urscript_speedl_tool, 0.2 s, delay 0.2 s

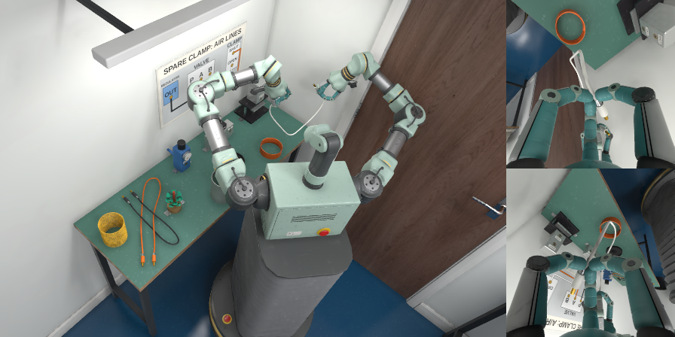R 442 1047 1277, -45 88 15, -29 1 -96, 2, tips 0 -15 133, 7 2 135, -4 2 134. L 262 1053 1218, 35 88 31, -64 -2 77, 2, tips 0 16 133, 6 -1 135, -5 -3 134. Base. Camera 2188, 11 78 62, 99 -14 0

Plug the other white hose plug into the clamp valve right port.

speedl(in_tool([-0.015, -0.019, -0.033, 0.24, -0.11, 0.38]), a=5) # right
rq_move(255) # right
set_thumb([0.000, 0.000, 0.000]) # right
set_index([0.000, 0.000, 0.000]) # right
set_middle([0.000, 0.000, 0.000]) # right
speedl(in_tool([-0.019, -0.034, -0.039, -0.54, -0.10, -0.91]), a=5) # left
rq_move(251) # left
set_thumb([0.000, -0.006, -0.005]) # left
set_index([-0.005, 0.003, -0.007]) # left
set_middle([0.005, 0.005, -0.007]) # left
set_base([0.000, 0.000, 0.00])
